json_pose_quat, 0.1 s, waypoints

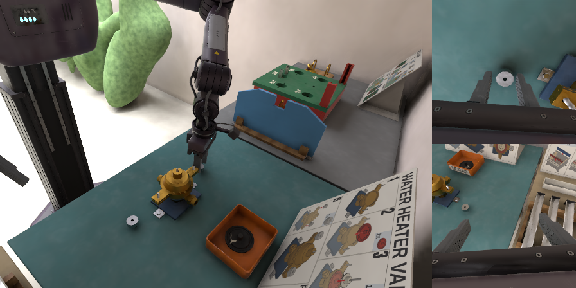R 386 -270 194, 74 30 -60, 42 -91 5, 110. L 466 185 26, 0 0 -100, 29 -96 0, 38. Base. Camera 799 -279 548, -42 68 -61, 80 59 11
{"right": {"position": [0.386, -0.270, 0.194], "rotation": [0.071, -0.872, -0.204, -0.439], "gripper": 0.110}, "left": {"position": [0.466, 0.185, 0.026], "rotation": [0.001, -0.989, -0.145, 0.001], "gripper": 0.038}, "base": [0.000, 0.000, 0.000]}

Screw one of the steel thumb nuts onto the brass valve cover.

{"right": {"position": [0.385, -0.270, 0.194], "rotation": [0.071, -0.872, -0.204, -0.440]}, "left": {"position": [0.466, 0.185, 0.020], "rotation": [-0.001, -0.990, -0.142, -0.001]}}
